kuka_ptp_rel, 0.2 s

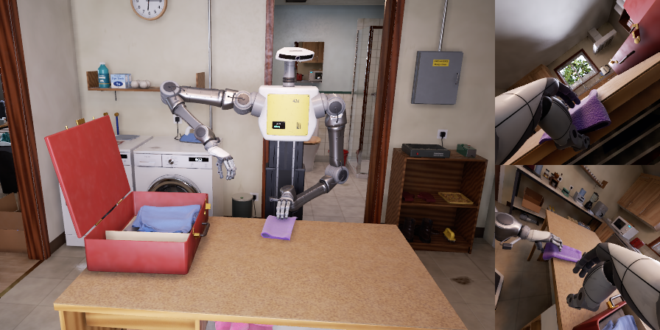R joints 29 100 -72 144 31 -13 32, 395 -284 188, 7 12 -99, 57 81 14, 44, tips 14 21 134, 25 81 135, 6 81 135, -11 82 132. L joints -7 11 -55 86 -97 -49 108, 452 -21 -2, 74 -7 -67, -67 6 -74, 67, tips 12 -10 134, 25 -92 135, 7 -93 135, -12 -92 131. Torso joints 809. Base. Camera 2147 -31 729, -96 -8 -27, -9 100 1

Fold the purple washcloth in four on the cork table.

R: PTP_REL {A1 0.05, A2 -0.02, A3 -0.03, A4 -0.02, A5 0.07, A6 -0.01, A7 -0.05}
R: GRIP(43.9)
L: PTP_REL {A1 -0.26, A2 -0.01, A3 0.09, A4 0.73, A5 0.29, A6 0.18, A7 -0.77}
L: GRIP(62.0)
L: SET_thumb({thumb_x 0.2, thumb_y -3.5, thumb_z 0.0})
L: SET_index({index_x 0.1, index_y 3.1, index_z 0.0})
L: SET_middle({middle_x 0.0, middle_y 3.3, middle_z 0.0})
L: SET_ring({ring_x 0.0, ring_y 2.4, ring_z 0.0})
